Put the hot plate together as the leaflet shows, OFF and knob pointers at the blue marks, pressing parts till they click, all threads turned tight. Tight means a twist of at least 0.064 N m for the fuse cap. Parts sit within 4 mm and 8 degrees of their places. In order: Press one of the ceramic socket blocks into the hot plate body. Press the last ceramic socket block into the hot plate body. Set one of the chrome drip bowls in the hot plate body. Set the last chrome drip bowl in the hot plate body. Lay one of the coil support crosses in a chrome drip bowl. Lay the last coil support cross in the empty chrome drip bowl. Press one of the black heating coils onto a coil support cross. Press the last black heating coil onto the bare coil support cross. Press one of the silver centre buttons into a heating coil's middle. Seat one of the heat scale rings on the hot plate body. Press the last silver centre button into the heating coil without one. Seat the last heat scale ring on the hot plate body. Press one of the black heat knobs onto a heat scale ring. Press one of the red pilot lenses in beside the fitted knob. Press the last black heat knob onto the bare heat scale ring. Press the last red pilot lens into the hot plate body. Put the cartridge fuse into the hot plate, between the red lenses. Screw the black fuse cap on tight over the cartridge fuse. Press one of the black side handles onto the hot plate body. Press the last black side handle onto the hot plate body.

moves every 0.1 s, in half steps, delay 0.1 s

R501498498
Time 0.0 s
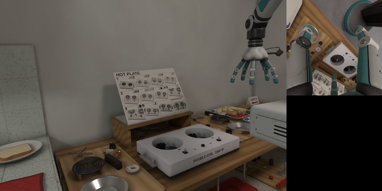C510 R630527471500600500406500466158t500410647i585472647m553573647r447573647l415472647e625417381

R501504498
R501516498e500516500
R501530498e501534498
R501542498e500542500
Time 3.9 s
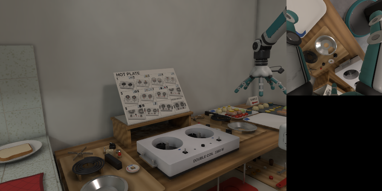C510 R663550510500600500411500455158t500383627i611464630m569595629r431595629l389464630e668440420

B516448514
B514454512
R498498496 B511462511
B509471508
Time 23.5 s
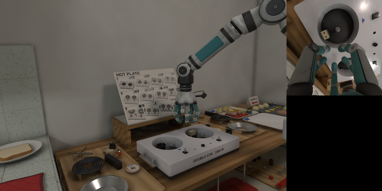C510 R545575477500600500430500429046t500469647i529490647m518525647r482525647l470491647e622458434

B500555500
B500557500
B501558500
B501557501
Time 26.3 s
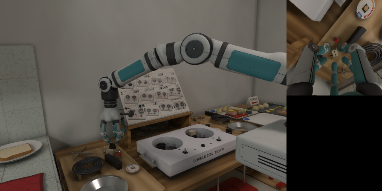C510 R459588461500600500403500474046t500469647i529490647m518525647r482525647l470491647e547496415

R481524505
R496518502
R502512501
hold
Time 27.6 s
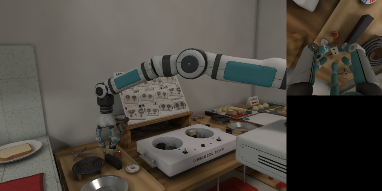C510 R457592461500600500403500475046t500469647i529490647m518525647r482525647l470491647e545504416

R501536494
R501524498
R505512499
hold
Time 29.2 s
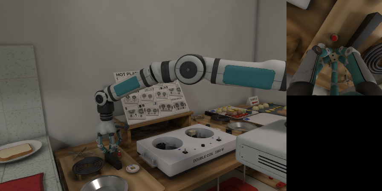C510 R457600460501600500403501475029t500477647i518494648m512516647r485521647l482494648e544507416

Rt500506498i494502496m496495497r504493497l508503496
Rt500508497i491502494m495493495r507491495l512504494
hold
Rt500506497m495494496
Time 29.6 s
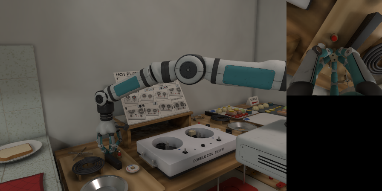C510 R457600460501600500403501475026t500479647i517495646m511514646r486520647l482494647e544507416

Ri492501496
Rm494495496r505491496
hold
hold
R503474499
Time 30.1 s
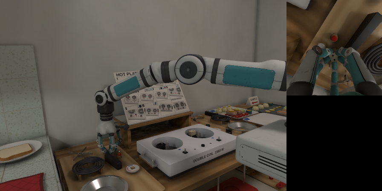C510 R457600460501600500403501475026t500479646i517495646m511514646r486520647l482494647e544507416

R505446499502498501500
R521422500503492502500
R538412499507486504500
R557428501509484505500m494495496r505490495l512504493
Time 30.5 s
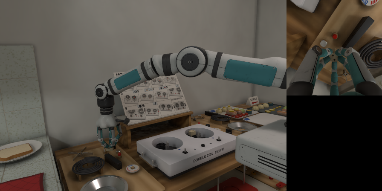C510 R460588461499600502404500471026t500479646i517495646m511514646r486520647l482494647e549491414

R573456501510482503500i492500497m494496497r505491496l512504494
R582472502511482504500
R594478502514478504500t500507497i491500496m493495496r505490495l513504493
R606482502515474502500t500508496i489501494m492493495r506488494l514505492
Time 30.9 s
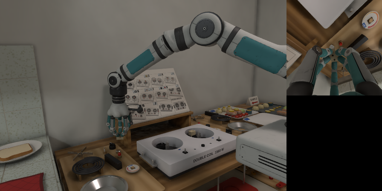C510 R479578462494599512410500456026t500479646i517495647m511514646r486520647l482494647e562469409

R613484501517472503500t500509496i488501494r507488494l515505492
R617486502519472504500
R619488503518474501500
R616494503517476498500t500507497i491500496m493495496r506489495l513504493
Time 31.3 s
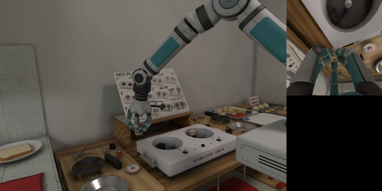C510 R501575463488597522420503440026t500479646i516495646m510514646r486520647l482494647e580452404

R598518502514480499500t500508496i490500495m492494495r507488494l514504492
R576542501512484500500i489501495l515505492
R547552500507490500500t500506497i493499497m494497497r505491495l511504494
R521546500504496500500
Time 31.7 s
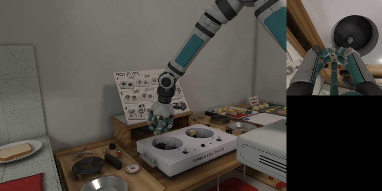C510 R520581463484594530430510429026t500479646i516495646m510514646r486520647l482494647e586449403

R505534499503498499500
R504522498l512504493
hold
R503500499
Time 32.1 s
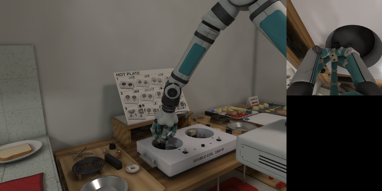C510 R521588463484594531431511428026t500479647i517495646m510514646r486520647l482494647e583451405

hold
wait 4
R503500499
R502502501503500499500
R501504503503498499500
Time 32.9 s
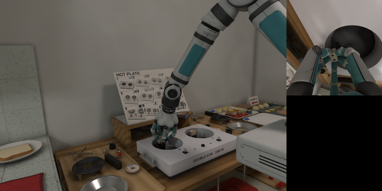C510 R521589463484594531431512429026t500479646i517495646m510514646r486520647l482494647e583451405

R502506501
R504506500
R503506499
R503508499i493499497m495497498
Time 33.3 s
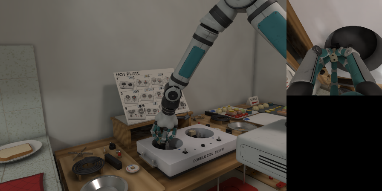C510 R521591464484593532432512428026t500479646i517495646m510514646r486520647l482494647e582452406

R503508499
R503506499
hold
hold
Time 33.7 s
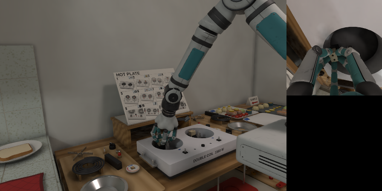C510 R521592464484593532432512428026t500479646i517495646m511514647r486520647l482494647e581453407

hold
Rt500503499i496499499m497499499r503495498l506502497
Rt500499500i499500500m500499500r500499500l501500500
Ri501500500m500501500r500501500l499500500
Rm500501500r499501500
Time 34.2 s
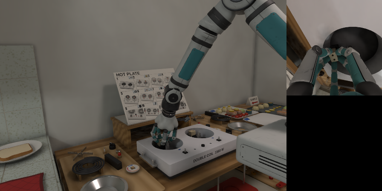C510 R521592464484593532432512428029t500477647i518495647m511515647r485521647l481493648e581453407

Rt500500499i501500499m500502499l500500499
Rt500499500i501499500m501502500r499501500l499500500
Rt500495500i505498500m503505500r497504499l495498499
Rt500495500i508497500m504506500l493498499
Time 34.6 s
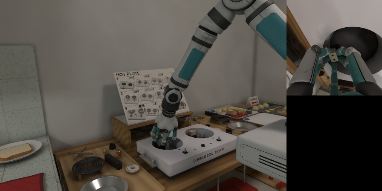C510 R521592464484593532432512428033t500476647i519494647m512517647r484522647l479493647e581453407

Rr498502500
Rt500499500i504498500l497499500
Rr501499500
Rr502498500
hold
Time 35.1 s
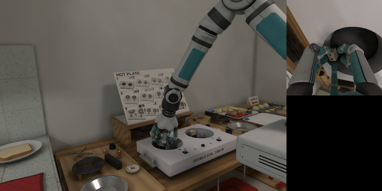C510 R521592464484593532432512428039t500472647i526492647m516522646r484523647l474491646e581453407

Rr501498500
hold
R503494499
R503488499
R503486502498502496500t500503500i497501500m498497500r502497500l503501500
R501490505486502492500t500507500i494502500m496495500r504494500l506502500
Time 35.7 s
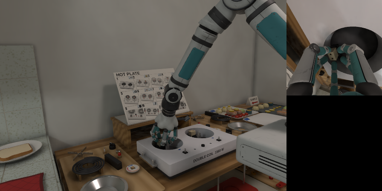C510 R521591464484594532432513428039t500472647i526492647m516522646r484522647l474491646e581452406

R498494508478500490500t500510500i491503500m494492500r506492500l509503500
R496494507475498488500t500511500i489504500m494491500r507491500l510504500
R496492507473500487500t500502499i496501499m498497499r502497499l503501499
R496492507470500487500t500509495i487504493m492489493r508489493l513504493
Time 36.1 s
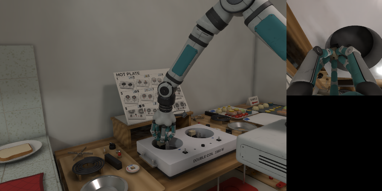C510 R520590465493598516432507427018t500483647i517495647m510514647r490514647l482494647e579455411

R499494506472500488500t500502500i498501500m499498500r501498500l502501500
R500496504483500493500i498501502m499499502r501499502l501501502
Rt500500503i501500503r499501503l499500503
Rt500504498i494502497m496495497r504494497l506502497
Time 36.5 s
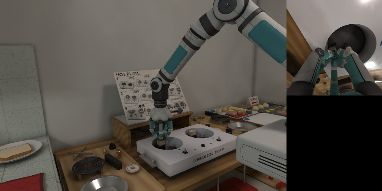C510 R519589466500600500433500426012t500486646i513496647m508511647r492511647l486496646e577459415

R503500499500500500500t500513493i482506489m489485489r511485489l517505490
R503506499t500500501i501500500m501500500r500501500l500500501
R503512499t500498502m502502502
R503512499l498500502
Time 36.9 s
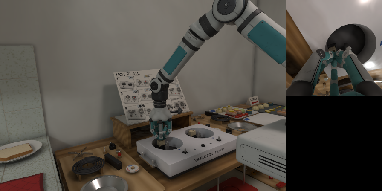C510 R519590466500600500433500426008t500488646i511496646m507510646r493510646l488496646e577460415

R503514499
R503520499
R503524499t500498501
Rl499499501
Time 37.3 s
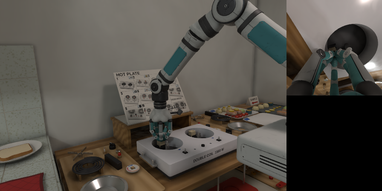C510 R519591466500600500433500426008t500488646i512497646m507510646r493510646l489497646e576460416

Rl498499501
Rt500497501i501499501m501501501
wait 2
R503506499t500493501i505498501m503505501r497504500l494498501
R502488497r498503501
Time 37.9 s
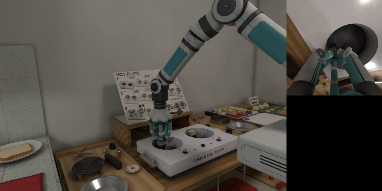C510 R519591466500600500433500426013t500485646i513495646m508511646r492511646l486495646e576460416

R493470484500494500500t500490501i508497501m505508501r496505500l491497501
R480458467500486500500t500498500i503499500m502503500r498502500l497499500
R464470447500474500500t500498500i504499500m502503500r497504500l497499500
R452486432500464500500
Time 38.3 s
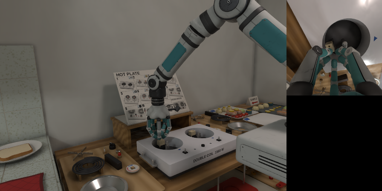C510 R513584457501600500444500417024t500479647i519494647m512516647r489515646l481494647e577457411

R447496427500456500500t500496500i505499500m503504500r496505501l495499500
R446500426499450502500t500499500i501500500m501501500r499502501l499500500
R447500427499446502500t500496500i504499500m503503500r497504500l496499500
R447500427499444502500t500499500i501499500m501501500r499501500l499499500
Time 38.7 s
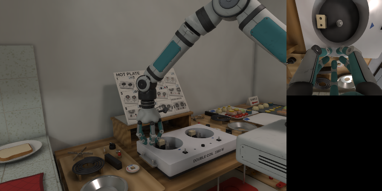C510 R502585443501600500475500403030t500477647i522493647m513518647r487518647l478493647e571458404

R446500429500444500500t500496500i505498500m503504500r497504500l495498500
R448502430500442500500t500499500i501499500m501501500r499501500l499499500
R449502429499442502500t500496500i504499500m502504500r498504500l496499500
R449502429499442502500t500499500i501500500m501501500r499501500l499500500
